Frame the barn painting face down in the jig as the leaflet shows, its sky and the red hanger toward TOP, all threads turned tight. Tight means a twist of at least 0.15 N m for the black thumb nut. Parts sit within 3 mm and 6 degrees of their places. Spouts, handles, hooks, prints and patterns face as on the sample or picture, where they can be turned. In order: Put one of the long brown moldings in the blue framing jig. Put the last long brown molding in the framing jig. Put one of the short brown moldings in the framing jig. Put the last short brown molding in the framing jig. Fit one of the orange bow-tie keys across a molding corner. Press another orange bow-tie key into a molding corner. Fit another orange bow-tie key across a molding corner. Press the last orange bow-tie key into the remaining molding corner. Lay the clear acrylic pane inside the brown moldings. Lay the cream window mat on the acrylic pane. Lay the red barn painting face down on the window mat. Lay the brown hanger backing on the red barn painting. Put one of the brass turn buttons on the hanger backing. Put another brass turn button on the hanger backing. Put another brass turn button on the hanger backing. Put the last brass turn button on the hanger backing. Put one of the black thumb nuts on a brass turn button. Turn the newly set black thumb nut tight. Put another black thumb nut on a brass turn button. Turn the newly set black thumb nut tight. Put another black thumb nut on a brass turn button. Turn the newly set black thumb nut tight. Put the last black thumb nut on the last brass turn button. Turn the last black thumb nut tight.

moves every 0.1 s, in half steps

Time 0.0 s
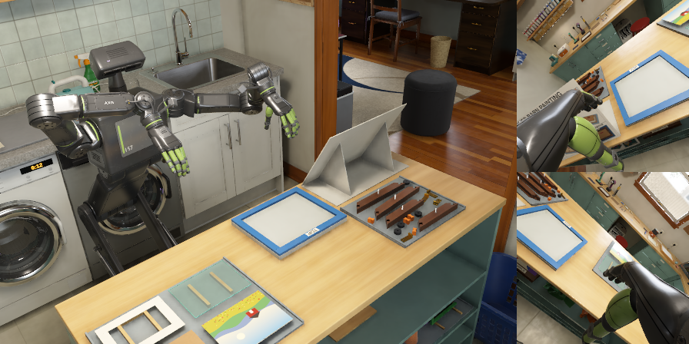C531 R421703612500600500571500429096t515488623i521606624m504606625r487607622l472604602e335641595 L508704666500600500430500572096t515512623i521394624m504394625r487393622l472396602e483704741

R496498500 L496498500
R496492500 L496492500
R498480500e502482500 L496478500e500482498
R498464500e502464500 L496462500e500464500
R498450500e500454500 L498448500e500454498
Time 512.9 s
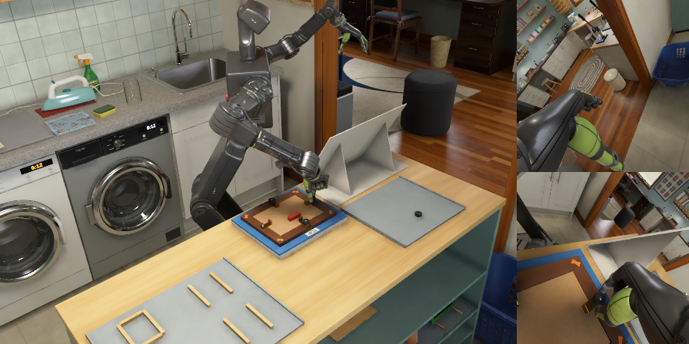C531 R535751628500600500536500593008t515531624i515564626m506543565r490540558l479541553e468662605 L603684823500600500400500497096t515512623i521394624m504394625r487393622l472396602e531684855

Rm500501498r500501499l500501498
Rt501508498i502489497m500501499l500501499
R498498500500492500500t500503499i501496499l501500500
R498498500500478500500t500499500i500501500m500499501r500499501l500499501
R498500500498444500500t500497500i500503500
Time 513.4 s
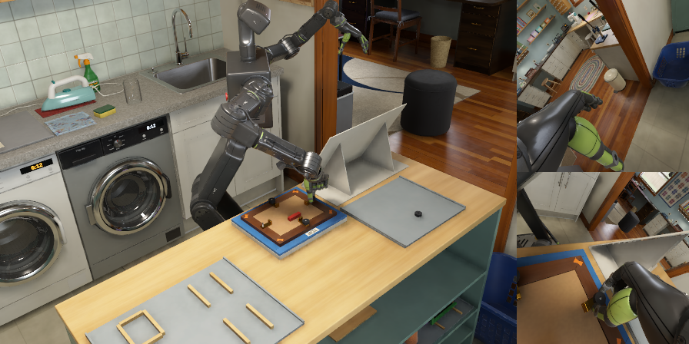C531 R535751628500600501530499595010t516530624i515565626m506544564r491541557l479541552e469662605 L603684823500600500400500497096t515512623i521394624m504394625r487393622l472396602e531684855

R500500502498412500500t499496500i499503500
R500498502500396500500
R500498502500394500500t500499500
R498498502500394502500i500501499m500501504r500500502l501499502
R498498502500394502500m500500504r499501505l501498503
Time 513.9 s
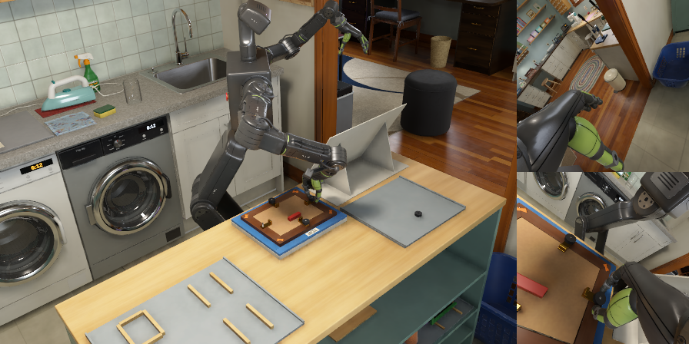C531 R535751628500600500435500576014t515527624i515568626m506544566r491540559l479540553e486671600 L603684823500600500400500497096t515512623i521394624m504394625r487393622l472396602e531684855

R498498502500394500500i501500499l501499505
R496498502498402500500m500500506r500499503
R498498502498438500500t500499500i500499500r500499503l500500503
Rm500500505r500500502
Rr500500502l500500502
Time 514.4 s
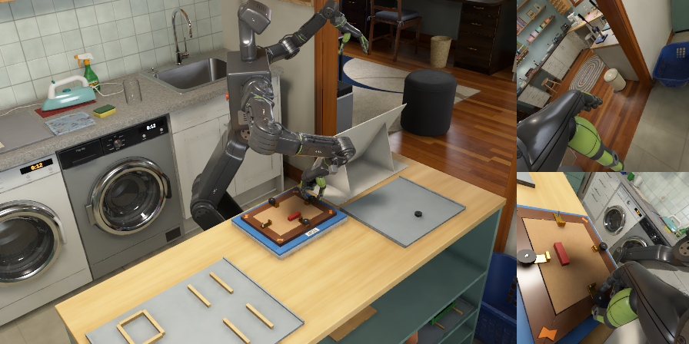C531 R535751628500600500404500529015t515526624i515568625m506543573r490540565l479539559e496676600 L603684823500600500400500497096t515512623i521394624m504394625r487393622l472396602e531684855

R496498500500500500500
Rr500500501
hold
Rt500504500i500496500
R498498502500504500500
R498498502500508500500i500495500
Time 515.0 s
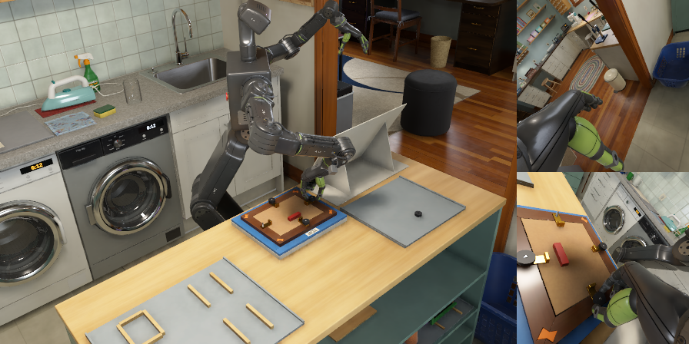C531 R535751628500600500405500530011t515528624i515566625m506543574r490540566l479539560e496676600 L603684823500600500400500497096t515512623i521394624m504394625r487393622l472396602e531684855

R498498500500518500500t499503500i500495500
R498498500500534500500t500501500i500498500
R498498500500562500500t501506499i501494498m500501499r500500499l500500499
R498498500500586500500t502511497i502490496m500500497r500500497l501500497
R498498500500598500500t503512496i502488496e442476502
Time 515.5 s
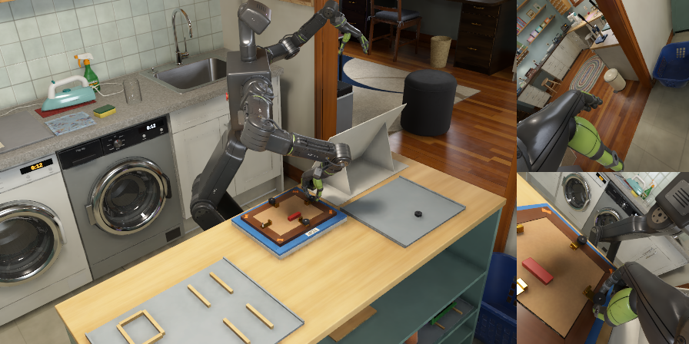C531 R535751628500600500427500568009t514530624i516564625m506544573r490540565l479539559e490673600 L603684823500600500400500497096t515512623i521394624m504394625r487393622l472396602e531684855

R498498500500600498500t502513497m500500497r500500497l501501497
R498498500500600498500i501488497m500500497r500500497l501500497
R498498500500600500500t502512497m500500497l500500498
R498498500500600498500m500500497r500500497l500500498
R498498500500594498500
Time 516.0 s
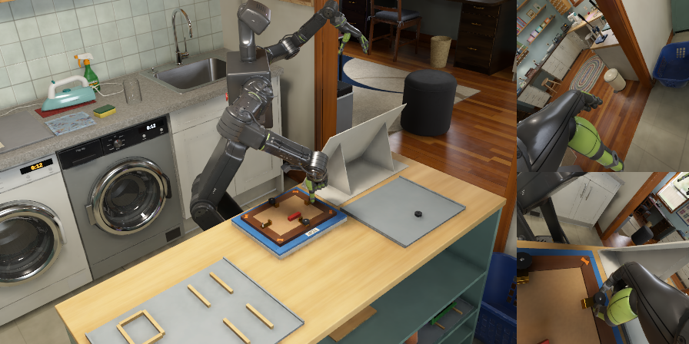C531 R535751628500600500519500598008t515531624i515564625m506544568r490540560l479539554e473664603 L603684823500600500400500497096t515512623i521394624m504394625r487393622l472396602e531684855

R498498498500560498500m500500497r500501497l500501498
R498498500
Rt502511497i502487496m500500497l500501498
R498498500500500500500m500501498r500501499
R498498500
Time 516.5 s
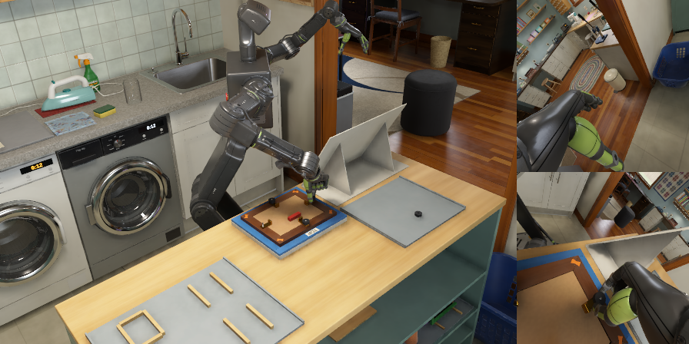C531 R535751628500600500536500593008t515531624i515564625m507544564r490541557l478541552e468661605 L603684823500600500400500497096t515512623i521394624m504394625r487393622l472396602e531684855

R498498500500498500500t501508498i501490498l500501499
R498498500500492500500t500503499i500497499l500501500
R498498500500480500500t500499500i500501500m500499501r500499500l500500501
R500498500500446500500t500497500i500503500l500499501
R500498502500412500500t500497500
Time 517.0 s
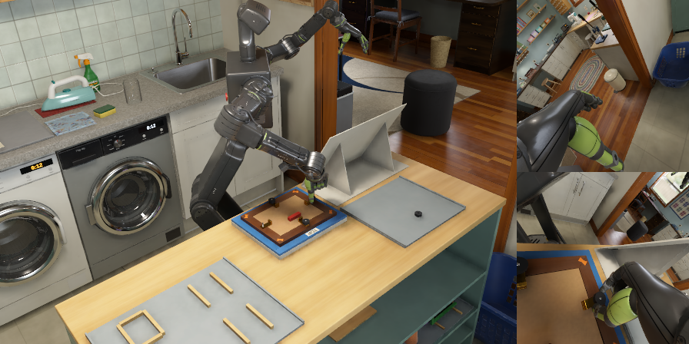C531 R535751628500600500517500598011t515529624i515566626m507544564r491541557l478541552e471663604 L603684823500600500400500497096t515512623i521394624m504394625r487393622l472396602e531684855

R500500502500396500500
R498500502500394500500
R498498502498394502500t500499500m500500502r500500502l501500501
R498498502498394502500m500500506r500500504l500500503
R498498502500394500500m500500506r500499504l500499503
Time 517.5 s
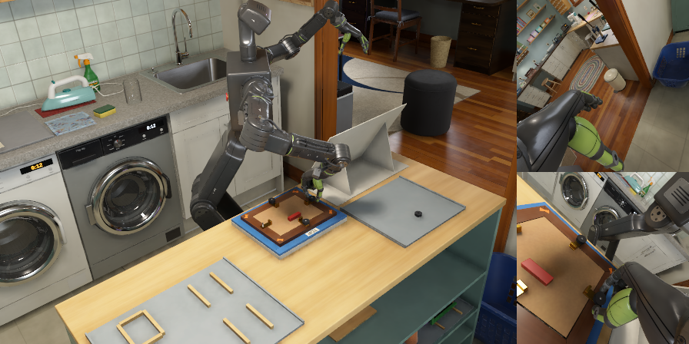C531 R535751628500600500422500562014t515527624i515568626m507543568r491540560l478540554e490673600 L603684823500600500400500497096t515512623i521394624m504394625r487393622l472396602e531684855

R498498502500402500500m500500503r499501505
R498498502498438500500m500500502r500500504l501498503
Rm500500502r500501503
Rr500500502l501499502
Rm500500502r500500502l500500502
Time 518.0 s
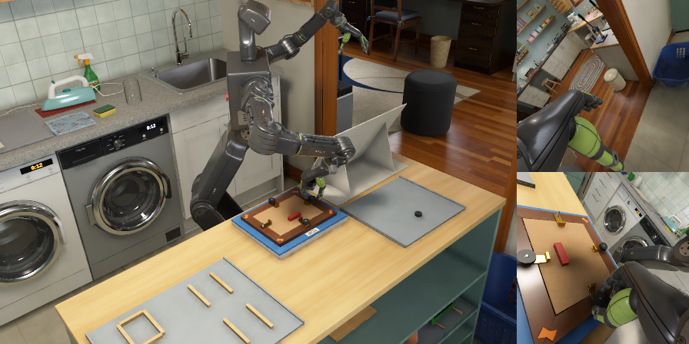C531 R535751628501600500404501529014t515527624i515568626m507543572r490540565l479538558e496676600 L603684823500600500400500497096t515512623i521394624m504394625r487393622l472396602e531684855

R498498500t500504500i500494500m499501503l500501502
R498498500500504500500
R498498502500508500500t500504500i501493499
R498498502500518500500t500499500i501496499
R498498500500534500500t500505499i501492498m500500499r500500499l500500499
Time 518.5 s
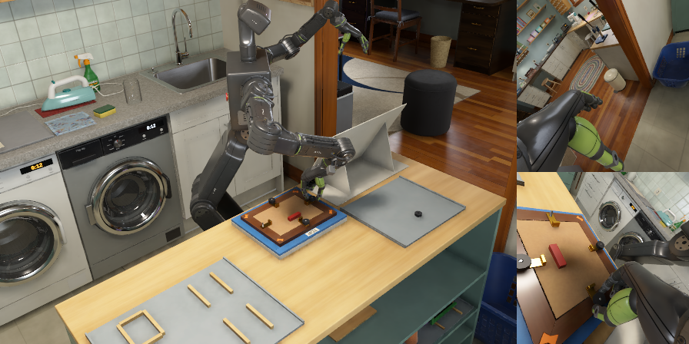C531 R535751628500600500408500539011t515528624i516564626m506544574r490540566l479539559e495676600 L603684823500600500400500497096t515512623i521394624m504394625r487393622l472396602e531684855

R498498500500562500500t501510497i501488496m500500497r500500497l501500497
R498498500500586500500t502514496i502486495
R498498500500598498500i502487496m500500497r500500497l501501497e442474502
R498498498500600498500m500500497r500500497l501500498
R500498498500600498500t503512497m500500497l500500498
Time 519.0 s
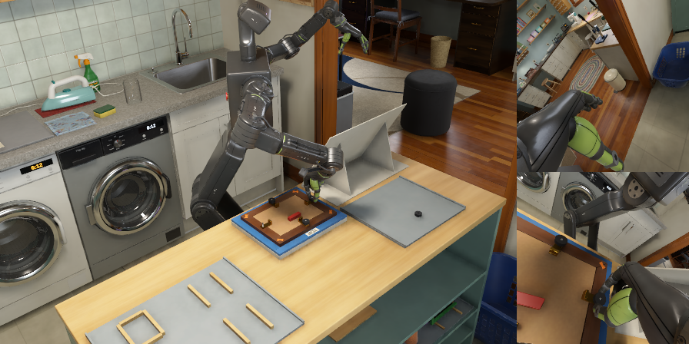C531 R535751628500600500456500590009t514530624i516563626m506544570r490540562l479540556e483670601 L603684823500600500400500497096t515512623i521394624m504394625r487393622l472396602e531684855

R498498498500600500500m500500497r500500497l500500498
R498498500500600498500
R498498498500594498500i502486496m500500497r500500497l500501498
R498496498500560498500
Rm500500497r499501498l500501498
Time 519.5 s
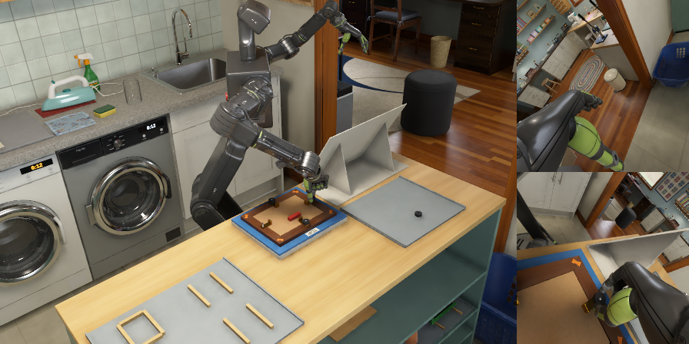C531 R535751628500600500535500594008t515530624i516564626m506544566r491540558l479540553e468662605 L603684823500600500400500497096t515512623i521394624m504394625r487393622l472396602e531684855

hold
Rm500501497r500501499l500501499
Rt502508498i501489497m500501499r500501499
R498498500500492500500t500503499i500496499m500500501r501500500
R498498500500478500500t500499500i500501500r500499501l500499501
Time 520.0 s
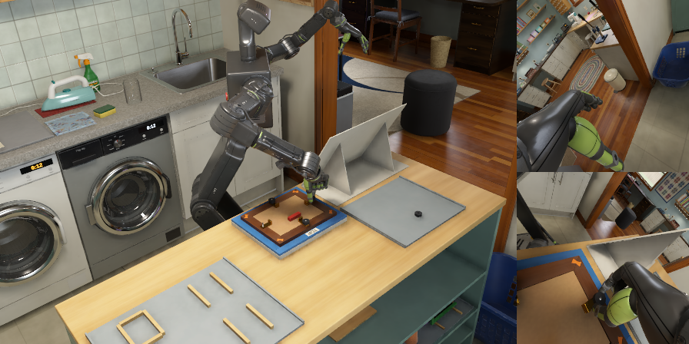C531 R535751628500600500533500595010t515530624i516564626m506545564r491541557l478541551e468662605 L603684823500600500400500497096t515512623i521394624m504394625r487393622l472396602e531684855

R498498500500444500500t500497500i500503500
R500498502500412500500t500496500i500503500
R500498502500396500500
R500498502500394500500t500499500
R498498502500394500500m500500502r500500502l501499502
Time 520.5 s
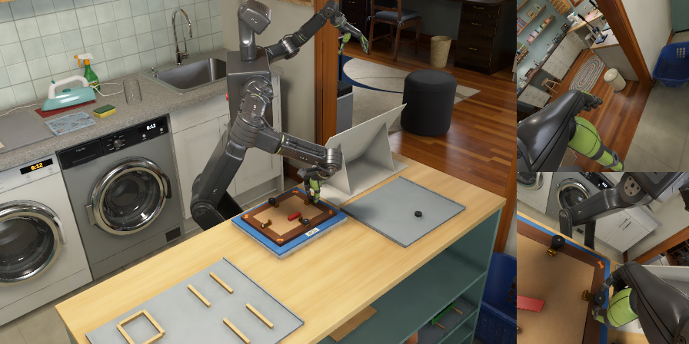C531 R535751628500600501452500588015t515526624i516568626m506545565r490540558l478540552e483669601 L603684822500600500400500497096t515512623i521394624m504394625r487393622l472396602e531684855

R498498502500394500500i500500499m500499507r500501505l501498503
R498498502498394500500l500499505
R498498502498402500500m500501504r500499503l500500504
R498498502498438502500m500500502r500499503
Rm500500502r500500502l501500502
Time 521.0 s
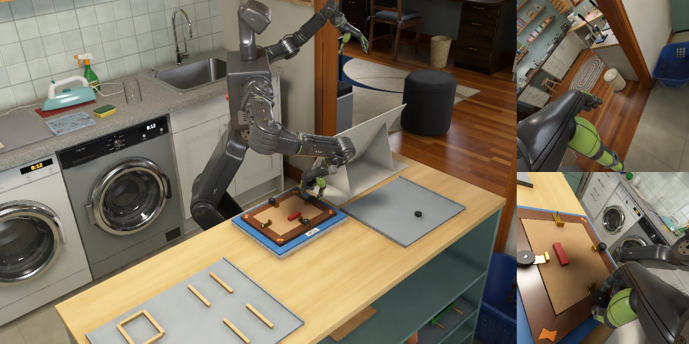C531 R535751628500600500404500529014t515526624i516568625m506544572r490540564l479539558e496676600 L603684823500600500400500497096t515512623i521394624m504394625r487393622l472396602e531684855

R496498500500498500500m500500502r500500502
Rm500500502l500500501
hold
Rt500504500i499496500
R500498502500502500500
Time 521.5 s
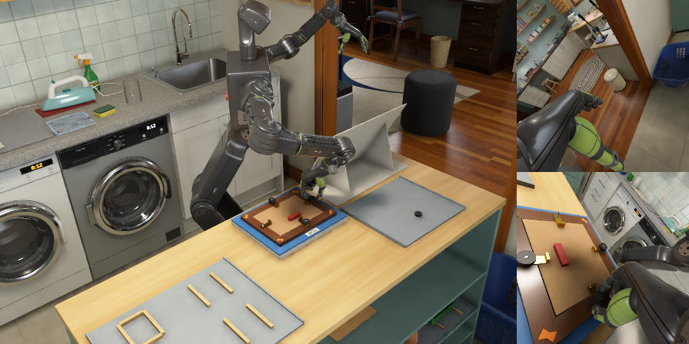C531 R535751628500600500404500530012t515528624i515566625m506543574r490540566l479539559e496676600 L603684823500600500400500497096t515512623i521394624m504394625r487393622l472396602e530684855

R500498502500504500500i500496500
R498498502500512500500t500498500i501495500
R498498500500524500500t500504499i501494499
R498498500500542500500t501511497i502489497m500500497r500501498l500501498
R498500500500560498500t501517495i502484494r500500497l501500497
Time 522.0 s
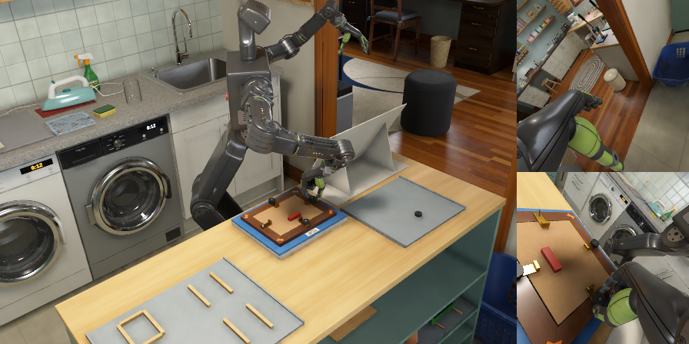C531 R535751628500600500414500552009t514530624i516563625m506544572r490540564l478540558e494675600 L603684823500600500400500497096t515512623i521394624m504394625r487393622l472396602e531684855

R498500500500568498500t503516495m500500497l501501497
R498498500500568500500t503517495i502484494m500500497r500500497l501501498e464486501
R498498500500568500500i502484495m500500497r500500497l500500498
R498498500500568500500m500500497l500500498
R498498498500570500500m500500497r500500497l500500498
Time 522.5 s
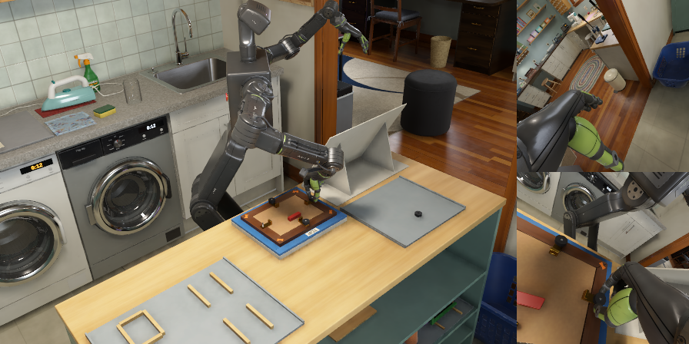C531 R535751628499600500462500592008t513530624i515563625m506544568r491540560l479540554e484670601 L603684823500600500400500497096t515512623i521394624m504394625r487393622l472396602e531685855

R500498500500566498500
R500498500500550498500t505516496m500500497r499501497l500501498
R498498500500532498500
R500498498500524500500
R500498498500522500500m500501498r500501499l500501499
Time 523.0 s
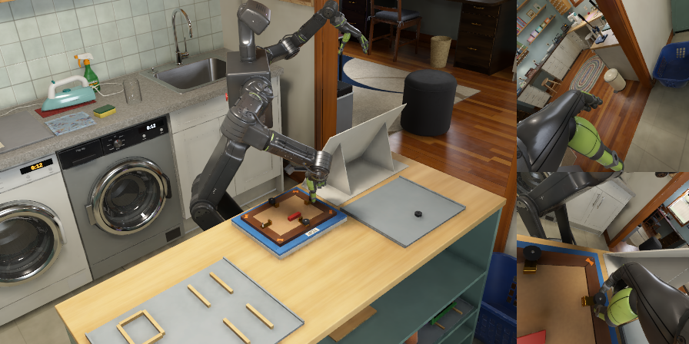C531 R535751628500600500496500600008t513531624i515564625m507544565r490541557l478541552e476665602 L603684823500600500400500497096t515512623i521394624m504394625r487393622l472396602e531684855

R500498500500524500500
R498498500500496500500
Rt506516495r500502499l500500499
R500500500
hold
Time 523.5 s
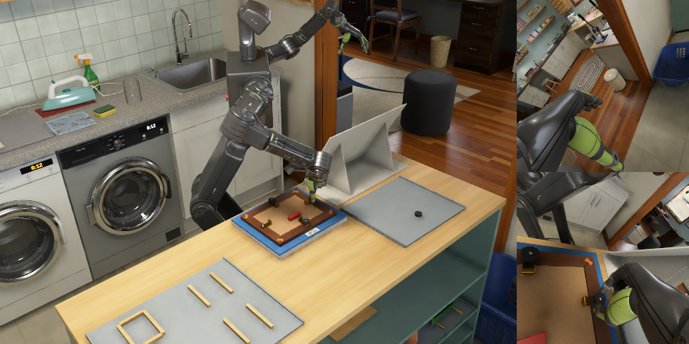C531 R535751628499600501499499600008t514531624i515564625m507545563r490543556l478542551e476665603 L603684823500600500400500497096t515512623i521394624m504394625r487393622l472396602e531684855

R498498500
R498498500500504500500
R498498500500518500500
R498498500500534500500
R498498500500542500500
R498498500500540500500
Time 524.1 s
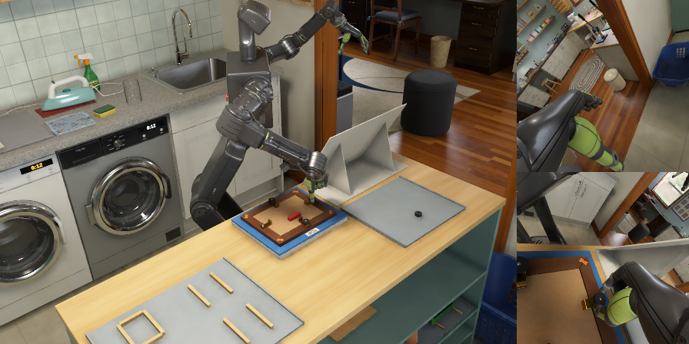C531 R535751628499600501519499598009t513531624i515564625m507545563r490543556l478542551e472663604 L603684823500600500400500497096t515512623i521394624m504394625r487393622l472396602e531684855

R498498498500524500500
hold
R500498498498502498500
hold
hold
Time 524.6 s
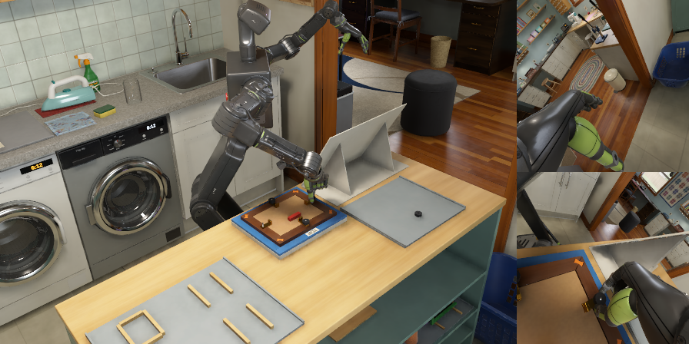C531 R535751628499600500529500596008t512531624i515564625m507545563r490543556l478542551e470661605 L603684823500600500400500497096t515512623i521394624m504394625r487393622l472396602e531684855

R500498498500510500500t508517495
R500498498500518500500t509518494i503482494
R500498498500520500500t509519494
R500498498500520500500
hold
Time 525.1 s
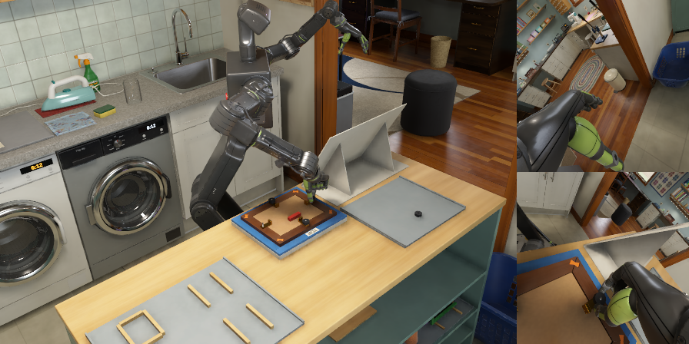C531 R535751628499600501542500591008t513531624i516564626m507545563r490543556l478542551e468660606 L603684823500600500400500497096t515512623i521394624m504394625r487393622l472396602e531684855

hold
R498500498498506498500t509521493i503479492
R498498498498510498500t509522492i503477491
R498498498500512500500
R500498498500512500500t510523492
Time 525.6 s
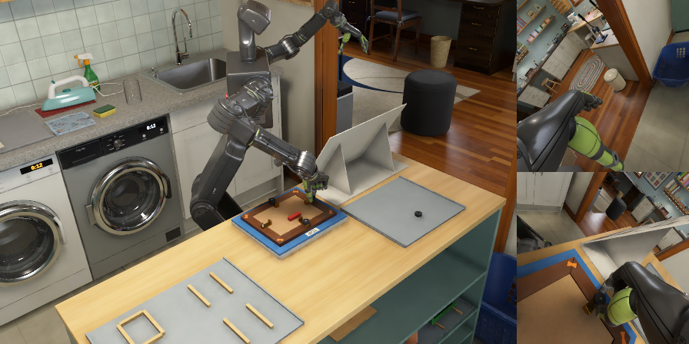C531 R535751628499600501548500588008t513531624i516564625m507545563r490543556l478542551e466659606 L603684823500600500400500497096t515512623i521394624m504394625r487393622l472396602e531684855

R500498498500510500500
hold
hold
R500498498498478498500t508518494i503483494
R500498498498456498500t503506499i501494499
